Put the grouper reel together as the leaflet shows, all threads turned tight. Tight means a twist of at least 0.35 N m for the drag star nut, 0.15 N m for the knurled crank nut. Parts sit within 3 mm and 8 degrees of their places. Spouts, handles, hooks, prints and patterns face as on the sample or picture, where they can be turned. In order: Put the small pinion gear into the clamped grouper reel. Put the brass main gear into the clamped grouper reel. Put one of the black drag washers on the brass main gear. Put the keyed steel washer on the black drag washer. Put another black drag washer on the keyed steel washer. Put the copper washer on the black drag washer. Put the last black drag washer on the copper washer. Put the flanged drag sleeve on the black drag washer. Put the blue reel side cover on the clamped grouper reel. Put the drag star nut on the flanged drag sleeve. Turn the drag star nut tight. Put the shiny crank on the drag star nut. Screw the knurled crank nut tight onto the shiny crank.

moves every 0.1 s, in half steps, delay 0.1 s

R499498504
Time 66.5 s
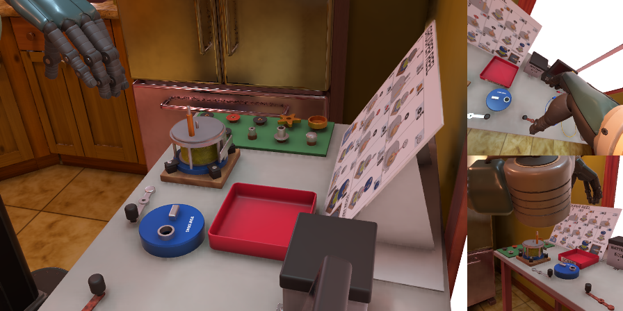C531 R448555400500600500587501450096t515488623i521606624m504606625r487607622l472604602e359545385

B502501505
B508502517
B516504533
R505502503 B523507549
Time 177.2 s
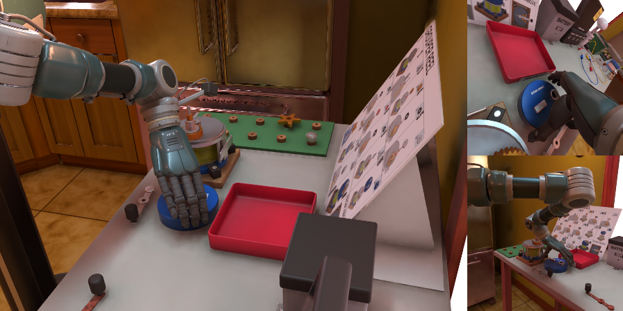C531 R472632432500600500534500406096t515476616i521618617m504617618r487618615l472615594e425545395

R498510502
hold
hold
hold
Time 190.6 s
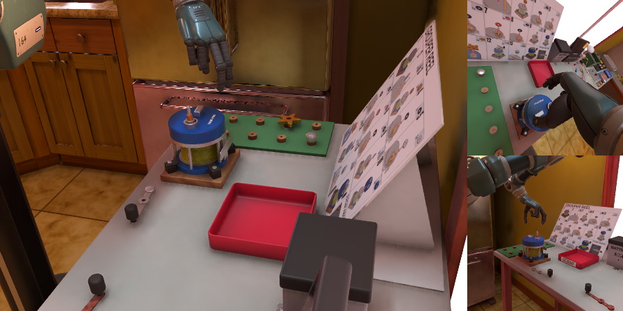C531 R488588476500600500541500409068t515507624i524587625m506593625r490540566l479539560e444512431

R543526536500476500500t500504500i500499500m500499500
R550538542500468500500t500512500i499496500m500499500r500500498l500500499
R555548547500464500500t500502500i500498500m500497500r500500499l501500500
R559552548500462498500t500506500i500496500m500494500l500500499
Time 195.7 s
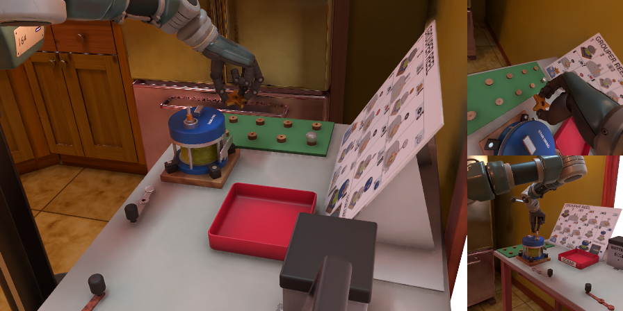C531 R493599477501600500596499529025t513522624i525557626m506566624r490540560l479540554e426525399

R428462444500468502500
R439472452500472502500t505515497i496486494m501499500r500501498l500501498
R449482460500480502500
R465496474500488502500i497487495r499501499
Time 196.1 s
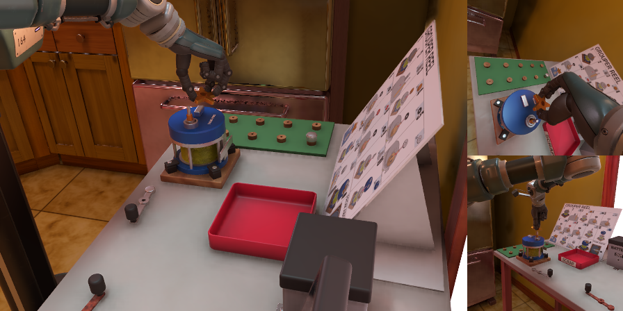C531 R479592466501600501587499549024t513522624i525558626m506567624r490541557l479540552e408526387

R477506485
R489510494
R496508499t505512498m500500501r500501499l500501499e496500499
Rt504509498i496488495m500501500e498496500
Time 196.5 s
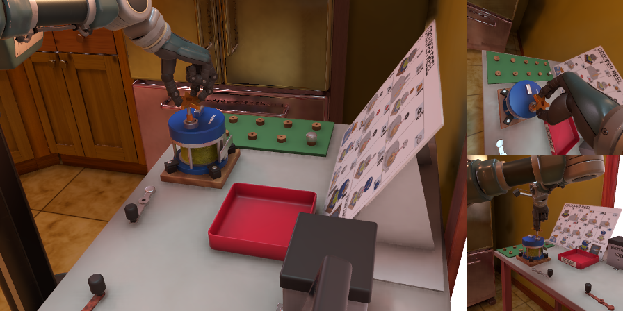C531 R475593462500600501585500552024t514523624i525558626m506567624r490542557l478541552e405528386

Ri496487495r500501499
Rt504510498m500502500
Ri497488496
hold
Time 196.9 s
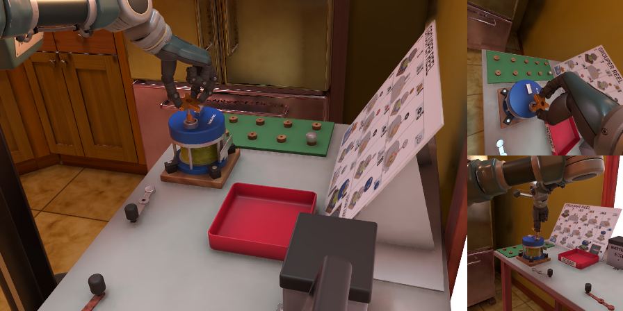C531 R475593462500600501585500552025t515522624i525557626m506567624r490543556l478542551e405527386

Ri497487495m501501501
hold
hold
R495500503494500489500
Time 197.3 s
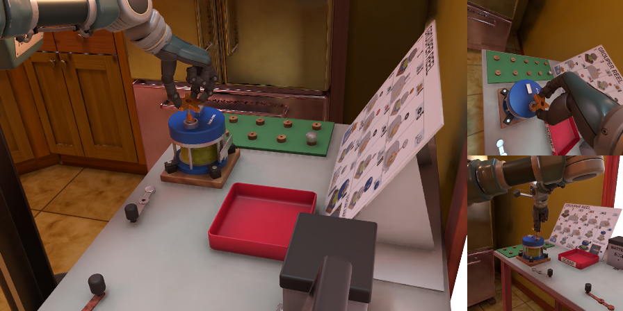C531 R475593462500600501586500552026t515521624i525557626m506568625r490543556l478542551e405527386

R493500505489498477500
R491498504487498473500
R493498505487500473500
R493500505487500473500
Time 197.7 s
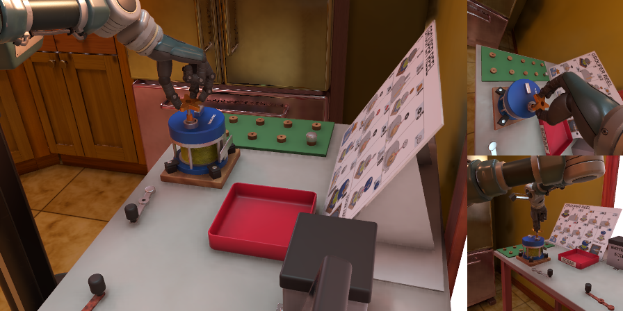C531 R475593462515599494584491553026t515521624i525557626m506568625r490543556l478542551e403530385

R495500505489500473500
R495498505492500480500
R495496505495500487500
hold
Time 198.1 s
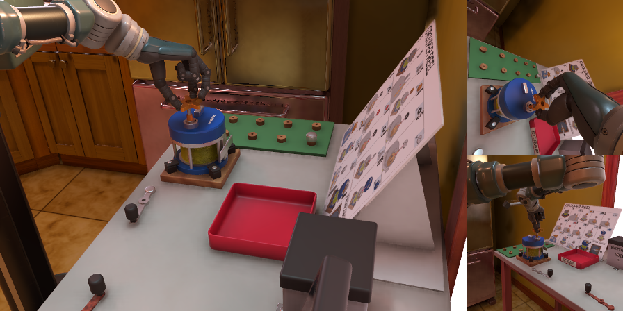C531 R475593462531594487582480554026t515521624i525557626m506568625r490543556l478542551e403533384

hold
hold
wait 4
R500502502
R500506502
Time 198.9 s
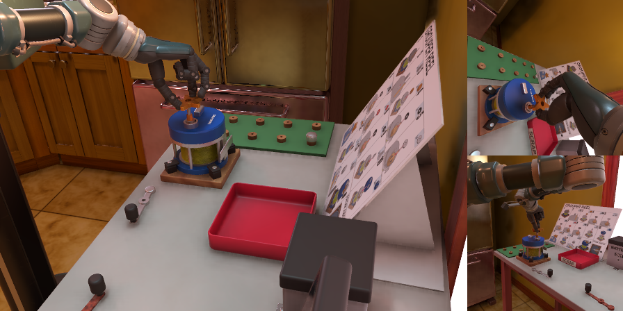C531 R475593462532594486582479554026t515521624i525557626m506568625r490543556l478542551e403533384

R498510502
R498510502
R498510502
R497510503
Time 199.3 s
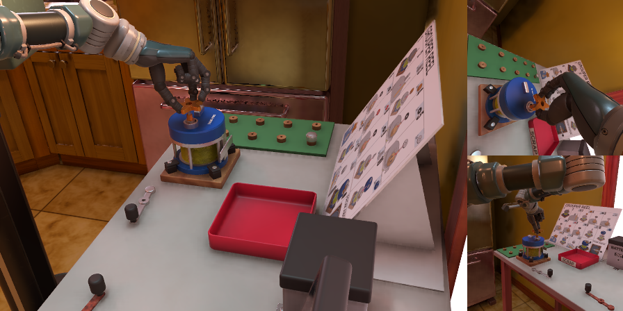C531 R475595462533594486582479554026t515521624i525557626m506568625r490543556l478542551e403534384

R497510503
R499510504t505511499i496487495
R500508502
R498506502e495514497
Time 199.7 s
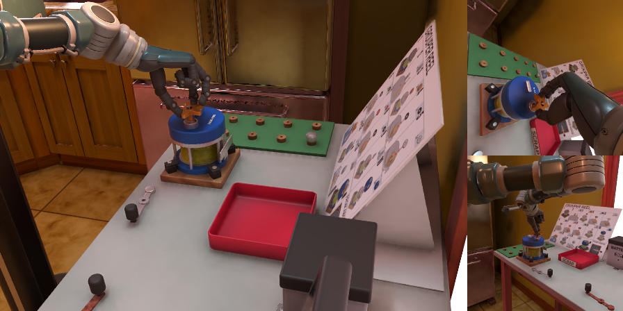C531 R475597462532594486582479554026t516521624i525557626m506568625r490543556l478542551e404535384

R498504502t504512498i497489496m500502501e495516497
R498498502t504512497i497488495m500501500e496502499
Rt504514497i496486494m501500500
Rt504513497i496485494
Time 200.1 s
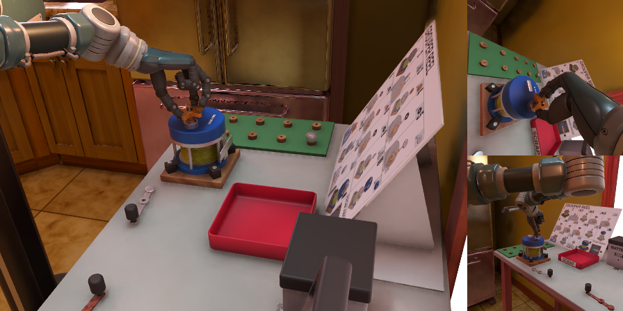C531 R475597462532594486582480554026t516522624i525558626m506568625r490543556l478542551e404536384

Ri497487495
hold
hold
Rt504512498i496486495
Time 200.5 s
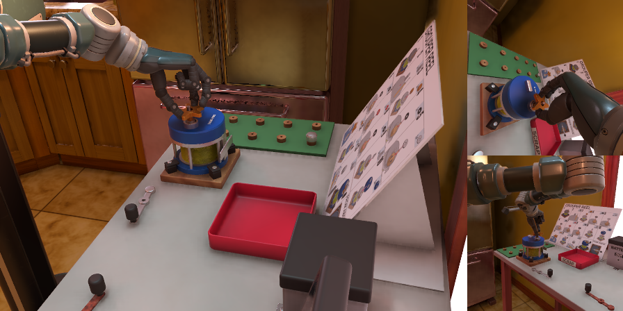C531 R475597462532594486582480554026t516522624i525557626m506568625r490543556l478542551e404536384

R499500504t503510498i496487495m500501500
hold
R500502502i497488496
Rm501501501
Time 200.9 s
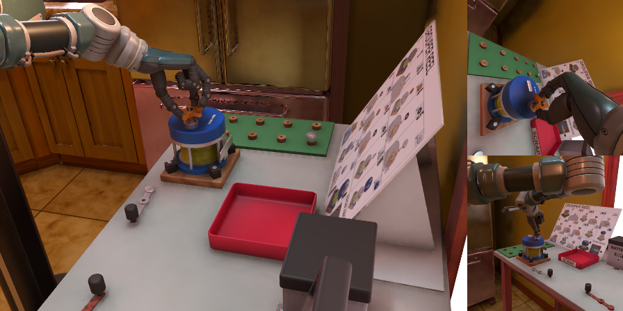C531 R475598462532594486582479554026t516521624i524557626m506568624r490543556l478542551e404536384

R500504502
R500500502t504513497i496485493m501500500
Rm500499500
Ri496487495
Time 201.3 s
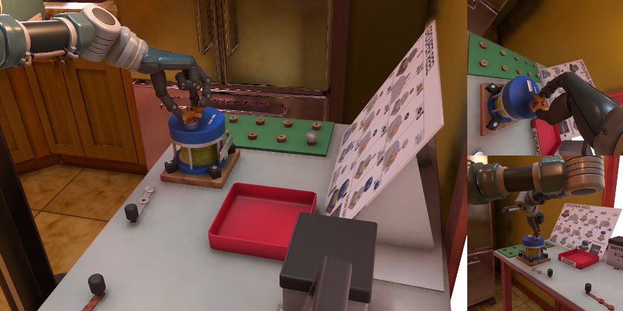C531 R475598462532594486582480554026t516521624i525557626m506568625r490543556l478542551e404536384

hold
hold
hold
Rt503512498i498487495
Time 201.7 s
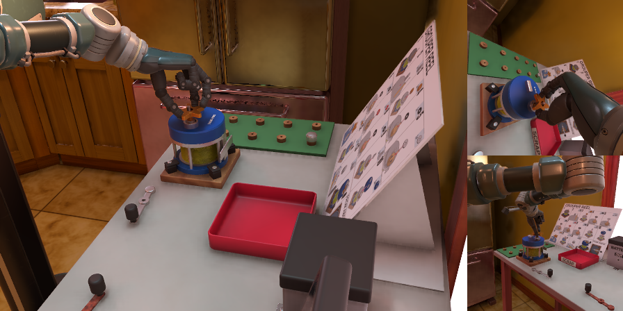C531 R475598462532594486582480554026t516522624i524558626m505568625r490543556l478542551e404536384

Rt503514498
Rt503516497i497485494m501498499
R499502504t503514497i496484493m501499499
R499504504t503516496m501498499
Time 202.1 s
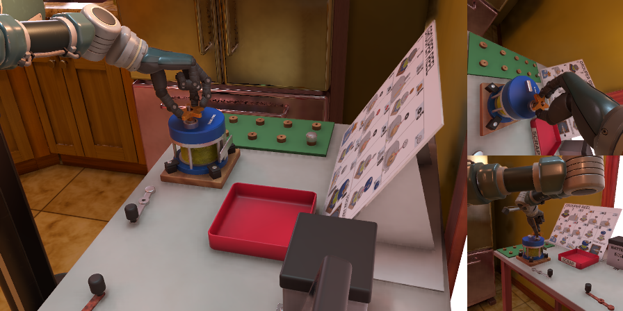C531 R475598462532594486582480554026t515521624i525557626m506568625r490543556l478542551e404536384

R498506502t504514497i496486494m501499500
R498498502t505516497
Rm500498500
hold
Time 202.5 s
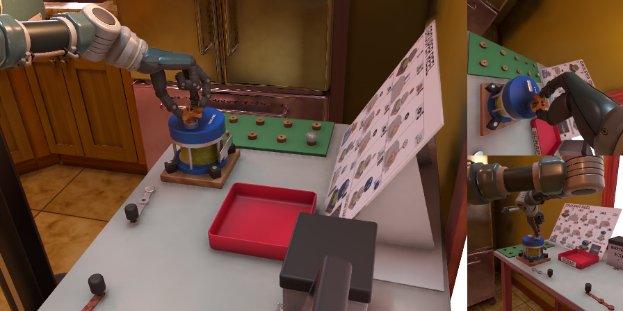C531 R475598462532594486582480554026t515521624i524557626m506568625r490543556l478542551e404536384

Rt504516497
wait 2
Rt504511498i497488496m501500500
R499498504i497489496m501501500
hold
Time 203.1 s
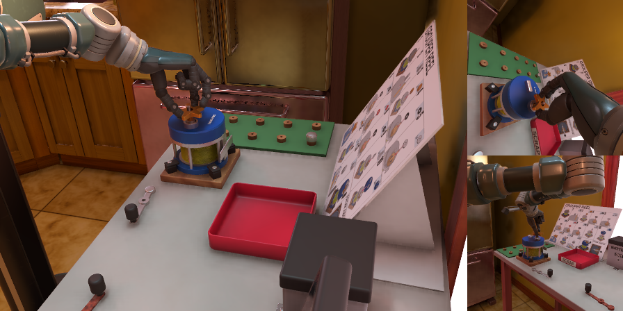C531 R475598462532594486582480554026t516521624i524557626m506568625r490543556l478542551e404536384

hold
Rt503511498i497488495m501500500
R499500504t503513498i497487495m501499500
Rt503511498i497488495m501500500
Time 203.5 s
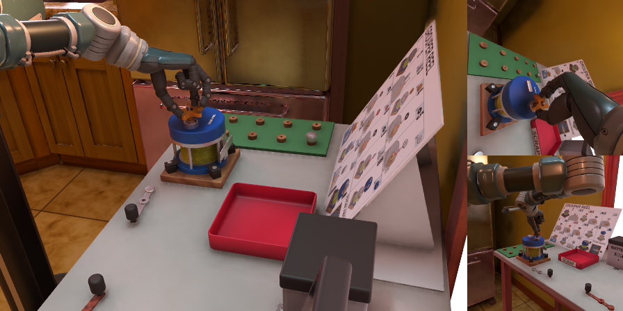C531 R475598462532594486582480554026t515521624i524557626m506568625r490543556l478542551e404536384

Ri497489496
R498500502i497488496
R498502502i497489496m501501500
R500502500
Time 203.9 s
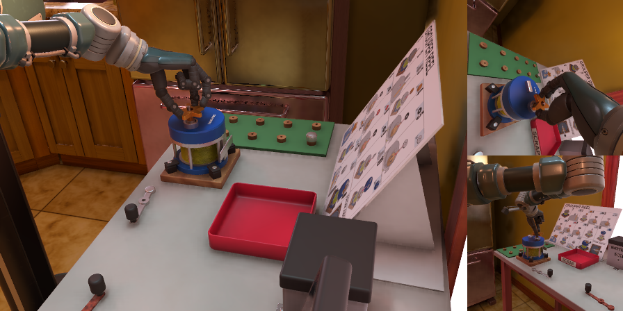C531 R475598462532594486582479554026t515521624i524558626m506569625r490543556l478542551e404536384

Rm501500500
R500502502t504512498i497487495m501499500
Rt504514498
R500504502t504516497i497486494m501498499
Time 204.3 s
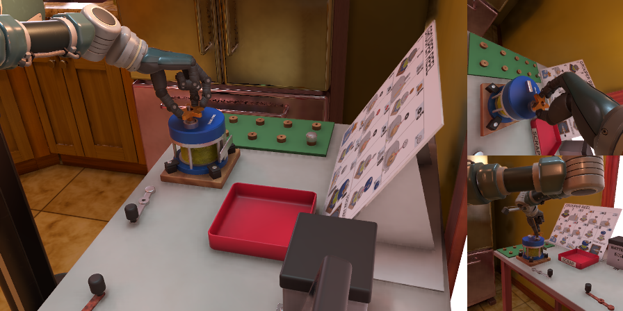C531 R475598462532594486582479554026t515522624i524557626m506568625r490543556l478542551e404536384

R500500502
Rt504515497
hold
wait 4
R498498502
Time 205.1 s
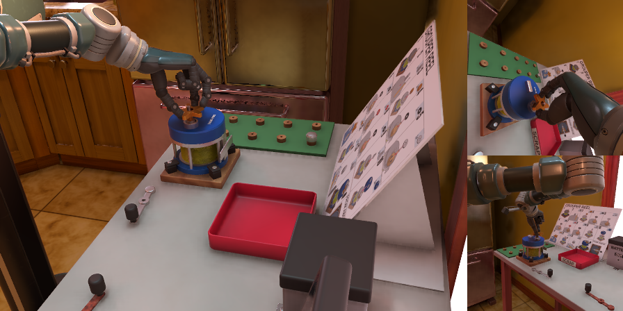C531 R475598462532594486582480554026t515522624i524557626m506568625r490543556l478542551e404536384

R498496502
R500498502t504514497
R500500502t504510498i497489496m501500500
R498500502t504511498i497488496
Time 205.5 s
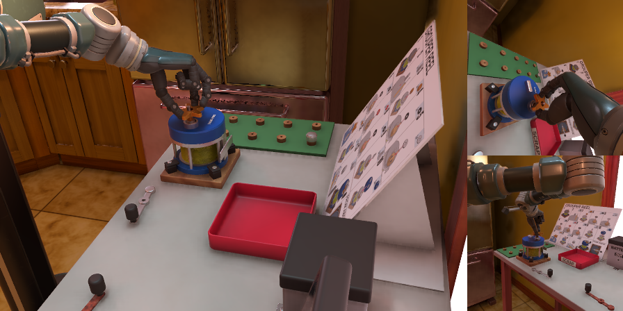C531 R475598462532594486582480554026t516521624i525557626m506568625r490543556l478542551e404536384

R498500502t503511498i497489496
R500502502
Rt503510498
R499502504t503511498i497488495
R500500502t504513498i497487495m500499500
